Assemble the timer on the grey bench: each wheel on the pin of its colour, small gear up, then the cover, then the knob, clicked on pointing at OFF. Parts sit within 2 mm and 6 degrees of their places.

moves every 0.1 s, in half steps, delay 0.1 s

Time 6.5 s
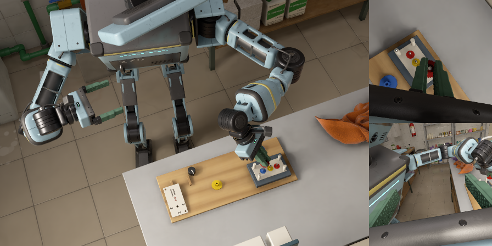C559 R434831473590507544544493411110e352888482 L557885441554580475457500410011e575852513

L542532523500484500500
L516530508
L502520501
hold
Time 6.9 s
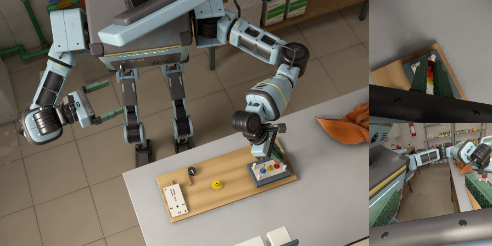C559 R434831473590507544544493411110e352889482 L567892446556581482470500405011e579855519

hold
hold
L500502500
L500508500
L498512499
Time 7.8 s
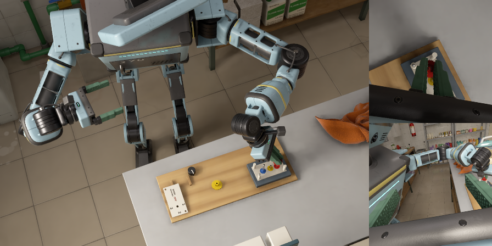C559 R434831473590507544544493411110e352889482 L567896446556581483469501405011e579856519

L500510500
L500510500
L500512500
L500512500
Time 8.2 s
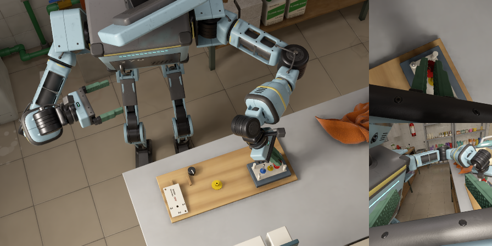C559 R434831473590507544544493411110e352889482 L567898446556581482469501405011e579857519

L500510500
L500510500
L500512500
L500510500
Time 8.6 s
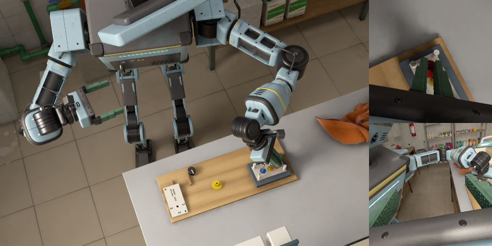C559 R434831473590507544544493411110e352889482 L567901446556581483469501405011e579858519

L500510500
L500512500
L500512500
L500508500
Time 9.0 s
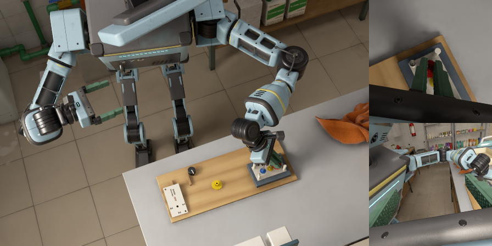C559 R434831473590507544544493411110e352889482 L567903446556581483469501405011e579859519

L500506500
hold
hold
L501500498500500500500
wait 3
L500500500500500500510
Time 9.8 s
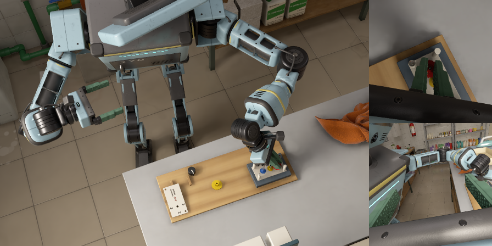C559 R434831473590507544544493411110e352889482 L567903446557581482469501405011e579859519

L500500500500500500506
hold
L500488500
L499470502
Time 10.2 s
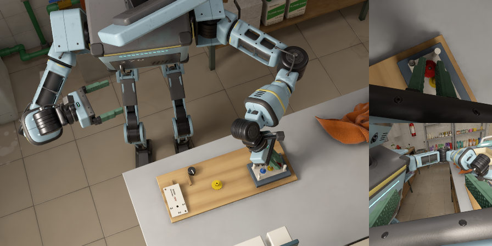C559 R434831473590507544544493411110e352889482 L567903446556581482469501405017e579859519

L493452500500506500500
L481440497500518500504
L461444494500528500500
L445460493502534501500
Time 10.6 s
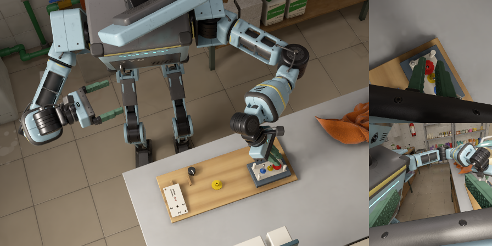C559 R434831473590507544544493411110e352889482 L565894445555581479463500407020e579856519

L436478489502538501500
L431492488500538500500
L431500488500538500500e494494491
L430504490502538501500
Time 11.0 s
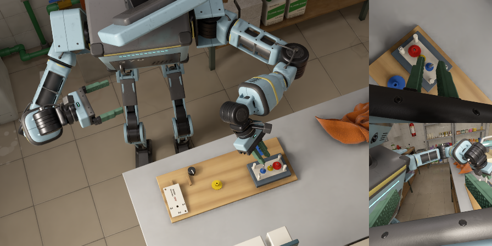C559 R434831473590507544544493411110e352889482 L552888443547581465440501420021e578854517

L430508490502538501500
L431516488501538503500
L431516488499538502500
L431518488500538500500
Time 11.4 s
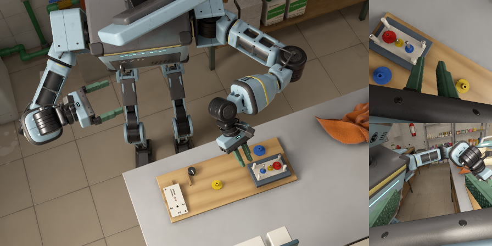C559 R434831473590507544544493411110e352889482 L536890441535581453419501441021e576854515

L434522488502538501500
L434524488502538501500e488506485
L437526487500536500500e488506485
L438528486499536502500
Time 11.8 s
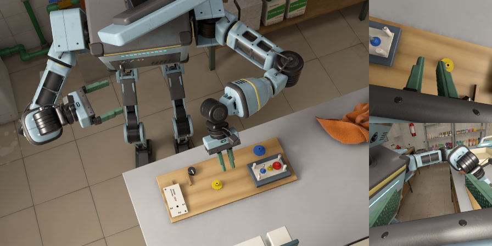C559 R434831473590507544544493411110e352889482 L521894438520582446406501467021e573856511

L450526484501528503500
L468526486502514501500
L482520491500506500500
hold
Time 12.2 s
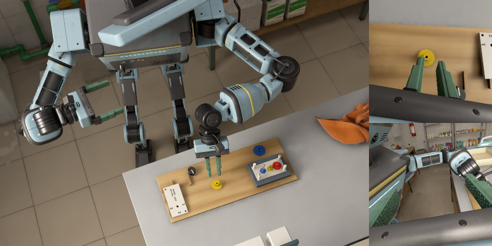C559 R434831473590507544544493411110e352889482 L511900435508582444401501487021e570859508

hold
L503500499
L509506497500504500500
L516516494500508500500
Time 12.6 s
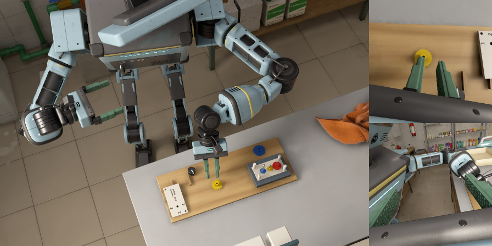C559 R434831473590507544544493411110e352889482 L510901434508582443401501488021e569860507

L518526488499510502500
L515530484499510502500
L508526484
L503518488500502500500
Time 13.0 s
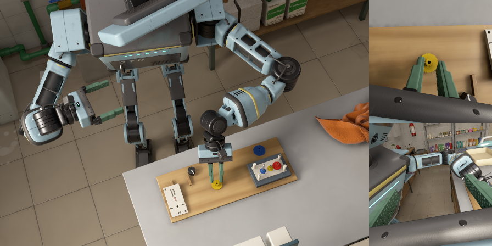C559 R434831473590507544544493411110e352889482 L513906432503582443400500495021e572862510

L500508493
hold
hold
L500500500500500500486
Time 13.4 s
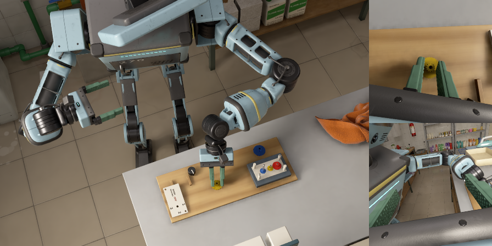C559 R434831473590507544544493411110e352889482 L514909430503582443400500496021e571864510

hold
hold
hold
L500498500
L502484501
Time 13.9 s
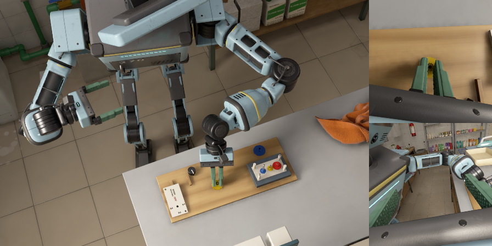C559 R434831473590507544544493411110e352889482 L514909430503582443400500496011e571864510

L508464503498504499500
L532448509500516500500e530468531
L558440517500526500500
L577442521500532500500
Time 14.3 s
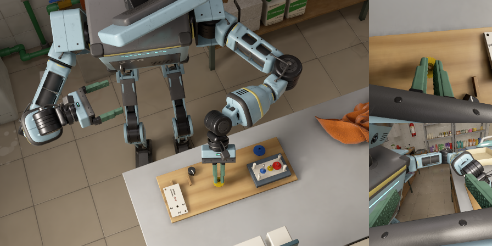C559 R434831473590507544544493411110e352889482 L517902431500582442400501501011e574860513

L585450524502536501500
L589456525502536501500
L591460526500536500500
L592466527500538500500
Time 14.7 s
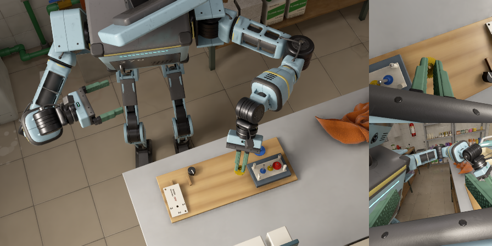C559 R434831473590507544544493411110e352889482 L535890436485582445404500527011e585855530

L591472526500536500500
L581484522500528500500
L568500520501520498500
L540532512501512498500e506502520
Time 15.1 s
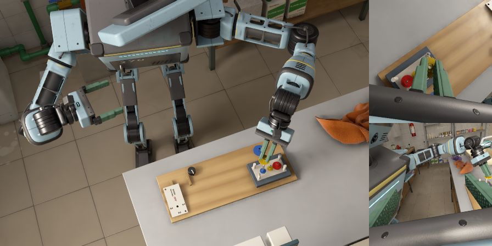C559 R434831473590507544544493411110e352889482 L554884442471582450413499550011e590855542

L512556503e502506511
L500556500
L500540500
L500520500
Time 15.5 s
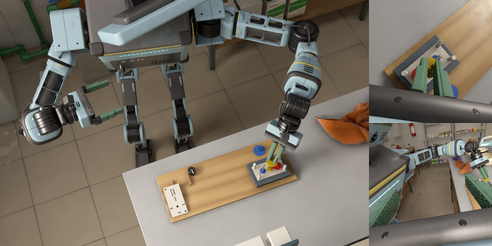C559 R434831473590507544544493411110e352888482 L559893444469582452416500555011e591856545

hold
hold
hold
L498502499
L497504498
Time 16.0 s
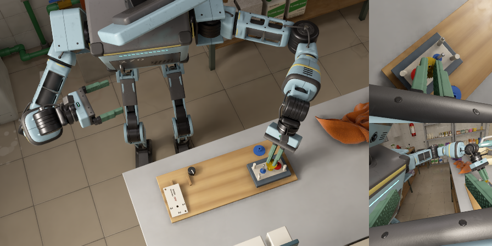C559 R434831473590507544544493411110e352889482 L559896444469582452416500554011e591857545

L497508498
L498510499
L500510500
L500510500
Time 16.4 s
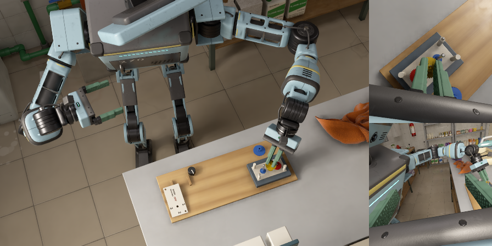C559 R434831473590507544544493411110e352889482 L558898443469582452416500554011e590857544

L500510500
L499510502
L499510502
L499510502
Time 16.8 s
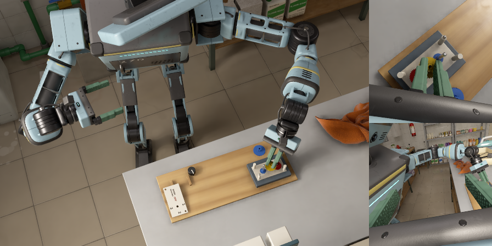C559 R434831473590507544544493411110e352889482 L559900443469582452416500554011e590858544

L499512502500500500500
L499512502
L499508502
hold
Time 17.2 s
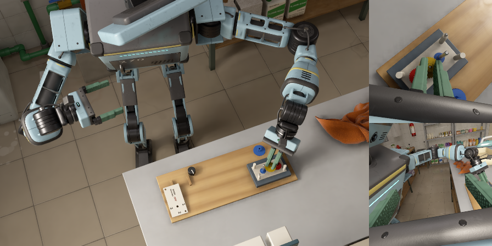C559 R434831473590507544544493411110e352889482 L559902443469582451416500554011e590858545

hold
L500500500500500500500
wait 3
L500500500500500500510
L500500500500500500506
hold
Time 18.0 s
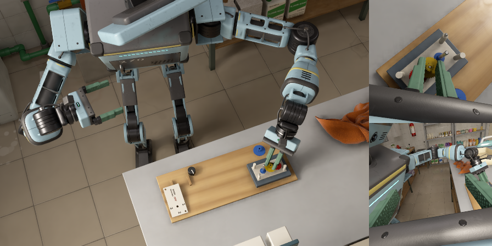C559 R434831473590507544544493411110e352889482 L559902443469582451416500554021e591858545

hold
L499494502
L498480506
L497472522500494500504
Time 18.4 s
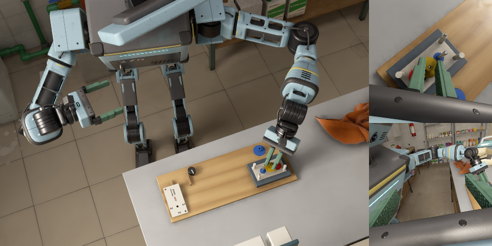C559 R434831473590507544544493411110e352889482 L558901444469582451416500554017e591858545

L490478556502482501500
L485492586503474499500
L482506598503472499500
L483516589503474499500
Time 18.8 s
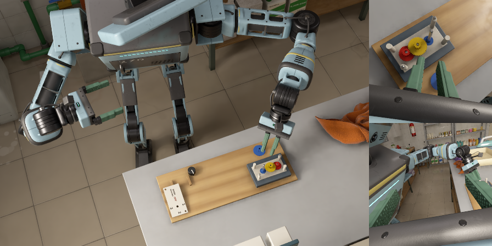C559 R434831473590507544544493411110e352889482 L556897457477582448409500541021e593856556

L485520560503482499500
L489516531502492501500
L495508511
hold
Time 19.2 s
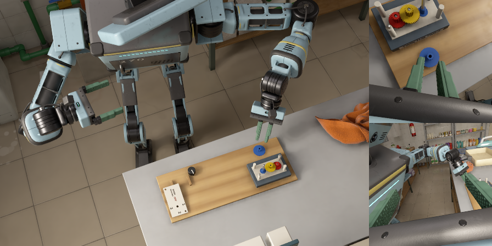C559 R434831473590507544544493411110e352889482 L553901469483583447405500531021e593854568

L500500500500500500500
hold
hold
Re502504494 L497510491500496500500e500514488
L495518482500492500500
